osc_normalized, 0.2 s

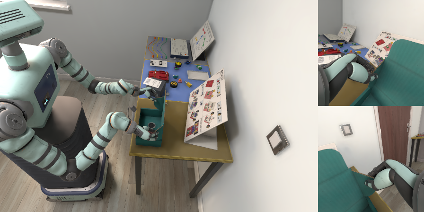R 593 -128 965, 74 41 -53, 49 -87 0, 0, tips 12 33 103, 18 44 106, 4 45 105. L 603 95 964, 71 -47 -52, -56 -83 -1, 1, tips 15 -33 104, 17 -47 105, 4 -45 105. Base. Camera 520 -601 1691, 10 66 -74, 99 -5 9

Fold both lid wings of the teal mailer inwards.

[-0.045, 0.045, -0.026, 0.000, -0.003, -0.091, 1.00, 0.000, 0.000, 0.000, 0.000, 0.000, 0.000, 0.000, 0.000, 0.000, -0.049, -0.037, -0.026, -0.009, 0.010, 0.101, 1.00, 0.000, 0.000, 0.000, 0.000, 0.000, 0.000, 0.000, 0.000, 0.000, 0.000, 0.000, 0.000]
